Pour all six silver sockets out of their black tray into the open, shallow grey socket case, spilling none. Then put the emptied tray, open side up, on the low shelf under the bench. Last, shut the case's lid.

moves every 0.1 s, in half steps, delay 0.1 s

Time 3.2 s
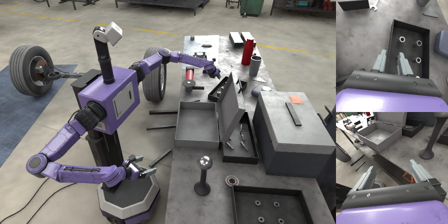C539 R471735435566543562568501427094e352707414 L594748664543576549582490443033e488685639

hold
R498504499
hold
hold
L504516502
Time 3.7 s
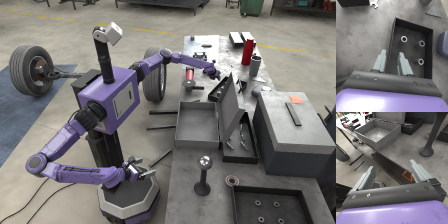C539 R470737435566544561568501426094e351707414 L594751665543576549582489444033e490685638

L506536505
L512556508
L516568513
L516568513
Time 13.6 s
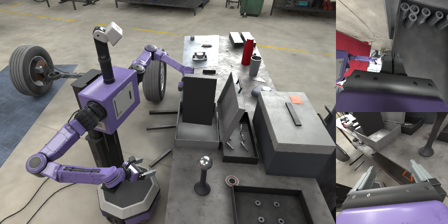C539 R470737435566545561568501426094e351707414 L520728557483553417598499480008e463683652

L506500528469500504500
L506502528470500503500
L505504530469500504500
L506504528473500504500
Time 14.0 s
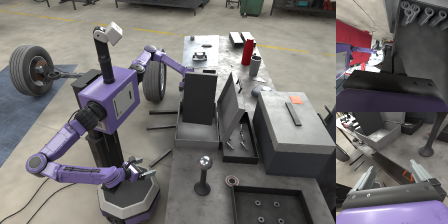C539 R470737435566545561568501426094e351707414 L521729562482538409598500480008e462683652

L506504523476500504500
L504502518482500500500
hold
hold
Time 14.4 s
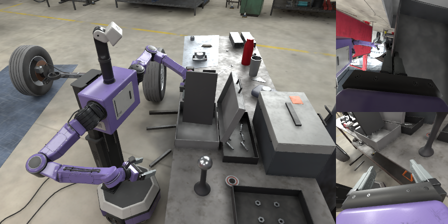C539 R470737435566545561568501426094e351707414 L522729565481526405598499480008e462684652

L499500502498500499500
hold
hold
L498482504505498498500
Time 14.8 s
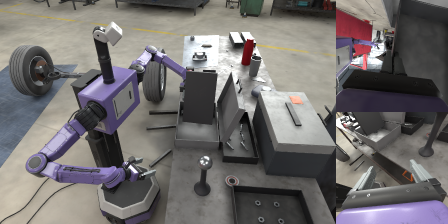C539 R470737435566545561568501426094e351707414 L522729565481525405598500481008e462685652

L498466513513496497500
L500446531521490495500
L502434555528484494500e430468510
L502432580530476493500
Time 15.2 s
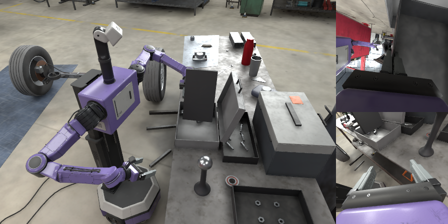C539 R470737435566545561568501426094e351707414 L522725568484532407599501483008e459683653

L503438600532470494500
L503448614533466497500
L504456621532464498500
L506466626533462501500e416460489
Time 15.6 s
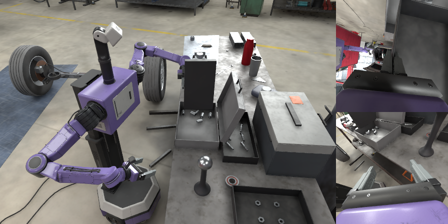C539 R470737435566544561568501426094e351708414 L523716583499548413600501499008e445678654

L506472631533462501500e427460485
L506480635535462502500e437454482
L505486637536464505500
L504492639537466507500
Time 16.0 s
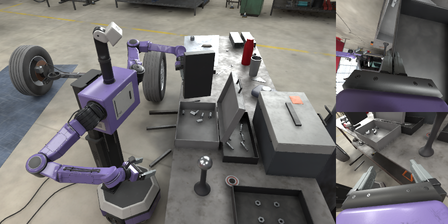C539 R470737435566544561568501426094e351707414 L523712603515564424598501520008e433672652

L502496638538470508500
L501502637539472511500e491452482
L499506636540474514500e500448482
L495512634542476514500
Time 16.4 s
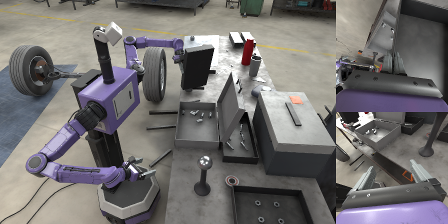C539 R470737435566545561568501426094e351707414 L524711624521578442593501536008e428665649

L492514631543478517500
L489520629543482517500
L485522627544484520500e528456485
L479526626544486520500e530456484
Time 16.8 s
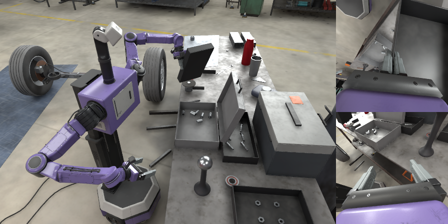C539 R470737435566544561568501426094e351707414 L523714643518591463589501547008e430657647

L474530623545488522500
L466534622545488522500
L459536622544490524500
L450540622544490524500
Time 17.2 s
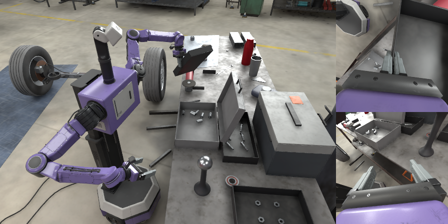C539 R470737435566545561568501426094e351707414 L519719662508599485585501553008e435651644

L440542624543492526500
L427546622543492526500e525480490
L416548621542492528500
L405548618538492526500
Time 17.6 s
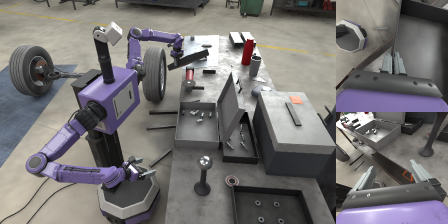C539 R470737435566545561568501426094e351707414 L510725681494600507582501557008e439648643

L396546613538492523500
L389548605532494521500e501498498
L383548598530494520500e498500499
L379550589526496520500
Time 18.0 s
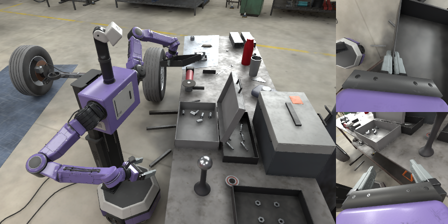C539 R470737435566545561568501426094e351707414 L495733698481595525580500561008e440647642

L375548583525496517500
L373550575523498516500
L369552569523500516500e484508505
L367556560521504515500
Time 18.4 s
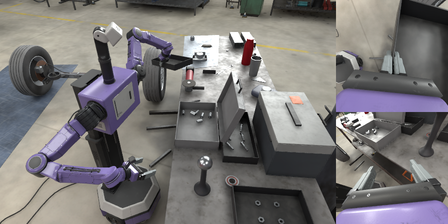C539 R470737435566545561568501426094e351708414 L476741710471589536578500562008e439648643

L367558552520506514500
L375556540516508513500
L387550528515510510500
L408542519512510508500e487506503
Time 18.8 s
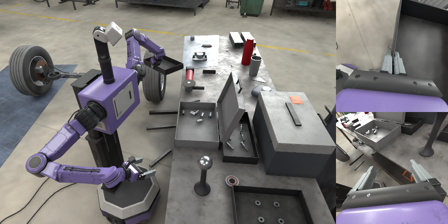C539 R470737435566545561568501426094e351707414 L457749718465582545580500560008e436650644

L430532510509508504500e493504501
L457520505e499502502
L478510500504502502500e497502501
hold
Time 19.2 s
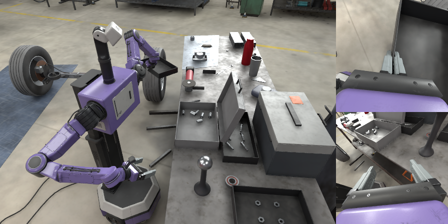C539 R470737435566545561568501426094e351707414 L446754720465579550582500557008e434650644

hold
hold
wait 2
R500506500e498512504 L500502500e498504499
R500514500e498520504 L500510500e498512499
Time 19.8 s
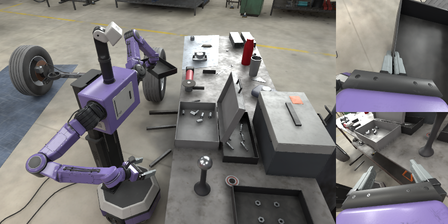C539 R470737435566545561568501426094e351707414 L446755720464578551582501557008e434651644

R500526500e498530504 L500522500e498524499
R498538499e499538502 L500534500e498536499
R499550497e500546500 L501548498e500548500
R499562497e500552500 L501558498e499558502
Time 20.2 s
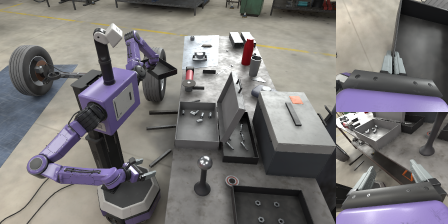C539 R470740435566545561568501426094e351711415 L446758720464578551582501557008e434654644

R501566498e500556500 L501564498e501562503
R500564500e500556500 L500560500e499560502
R500560500e500556500 L500558500e498558499
R500558500e499558502 L500554500504500497500e496558498
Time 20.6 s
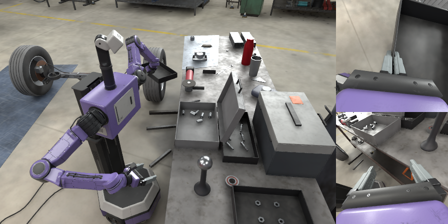C539 R470750435566544561568501426094e351719414 L446767720464578551582501557008e434663645

R499558497e500558500 L500556500e498558499
R499560497e499558502 L501556498e498558499
R499558497e500558500 L501556498501500498500e498558499
R500560500e500560500 L501556498e498560499
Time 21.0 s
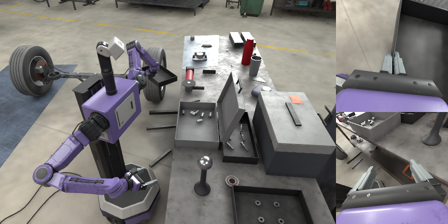C539 R470759435566544561568501426094e351728414 L446776720464578551582500557008e434671645

R500560500e500562500 L500558500e498562499
R500562500e500562500 L500560500e498562499
R500560500e499562502 L500558500e496560498
R500560500e499560502 L500558500e497560501
